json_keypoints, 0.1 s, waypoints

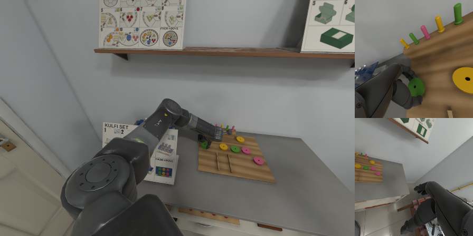R 352 -234 587, 0 0 -100, 100 0 0, 96, tips 15 -12 123, 21 106 124, 4 106 125, -13 107 122, -28 104 102. L 560 381 31, 0 0 -100, -42 -91 0, 47, tips 15 -16 124, 24 -77 125, 6 -78 125, -10 -40 62, -21 -39 55. Base. Head 50 35. Camera 49 68 663, 52 63 -58, 77 -64 0
{"right": {"points": [352.7, -235.0, 706.9, 294.2, -234.5, 587.1, 410.2, -234.4, 586.6], "thumb": [15.0, -12.0, 123.1], "index": [21.1, 105.7, 124.2], "middle": [4.0, 106.3, 125.3], "ring": [-12.5, 106.7, 121.6], "little": [-28.1, 104.4, 102.2]}, "left": {"points": [560.1, 380.9, 151.2, 546.0, 351.1, 31.1, 574.1, 411.6, 31.3], "thumb": [15.3, -15.7, 124.4], "index": [24.1, -76.9, 125.2], "middle": [6.2, -77.6, 125.0], "ring": [-10.0, -40.0, 61.7], "little": [-20.7, -39.2, 55.5]}, "base": [0.0, 0.0, 0.000], "head": [0.880, 0.619]}

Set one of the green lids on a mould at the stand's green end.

{"right": {"points": [352.2, -234.6, 707.0, 294.0, -234.6, 587.1, 410.0, -234.6, 586.9]}, "left": {"points": [552.0, 399.2, 211.3, 540.7, 375.9, 91.3, 562.9, 422.2, 91.2], "thumb": [15.2, -27.2, 122.9], "index": [23.1, -69.4, 124.3], "middle": [6.2, -70.1, 124.0], "ring": [-10.0, -40.5, 58.8], "little": [-20.8, -39.8, 52.9]}, "base": [0.3, -0.3, 0.000], "head": [0.865, 0.607]}
